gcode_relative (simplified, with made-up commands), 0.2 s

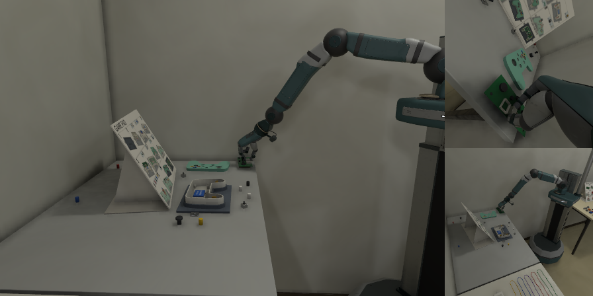R 520 -504 811, -14 -30 -94, 92 -39 -1, 7, tips 15 29 124, 16 57 125, 6 44 70. Base. Camera 1049 744 1178, -31 -92 -23, -95 32 -1

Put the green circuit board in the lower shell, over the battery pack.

G91 G1 X0.3 Y0.0 Z1.0 A0.0 B0.0 C0.0 S0.0
M100 (middle) 0.0 0.1 -1.2
